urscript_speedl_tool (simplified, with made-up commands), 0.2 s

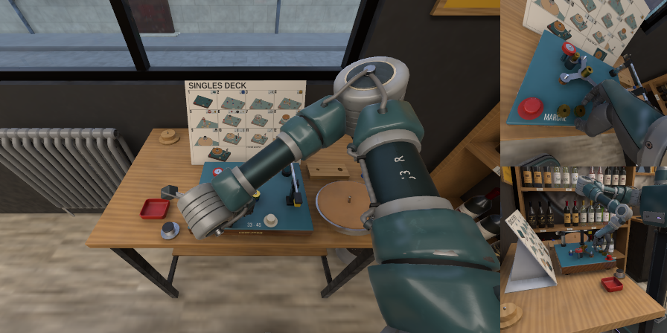R -46 481 279, 0 100 0, 40 0 92, 18, tips 14 25 124, 15 70 125, 7 45 63, -10 43 56, -22 41 51. Base. Camera 1345, 0 71 70, 100 0 0

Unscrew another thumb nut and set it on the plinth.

speedl(in_tool([-0.001, 0.003, -0.003, 0.00, 0.00, 0.00]), a=5)
rq_move(198)
set_thumb([0.002, -0.007, -0.001])
set_index([0.000, 0.000, 0.000])
set_middle([0.000, 0.000, 0.000])
set_ring([0.000, 0.000, 0.000])
set_little([0.000, 0.000, 0.000])
set_base([0.000, 0.000, 0.00])
